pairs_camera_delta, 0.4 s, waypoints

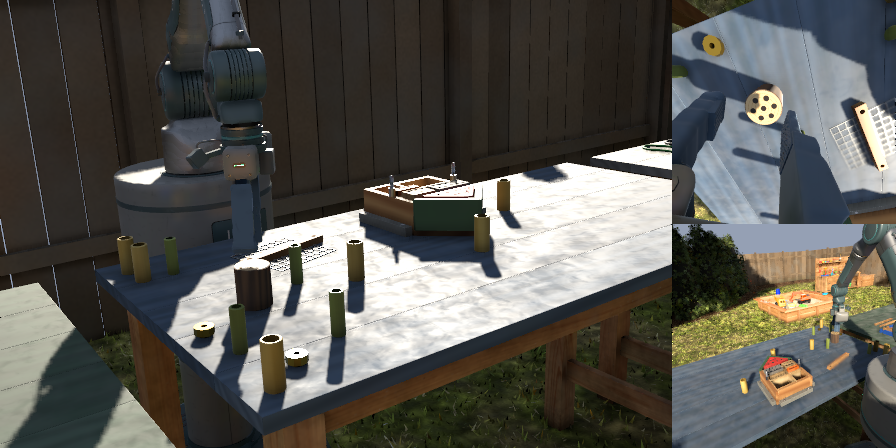R -133 19 1152, 5 96 27, 0 -27 96, 68. Base. Camera 1191, -5 -96 -28

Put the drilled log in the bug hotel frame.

position x=+4 y=+43 z=+10 rotation rx=+0.0 ry=+0.5 rz=+0.1 | base forward=+0 left=+0 turn_left=+0.0
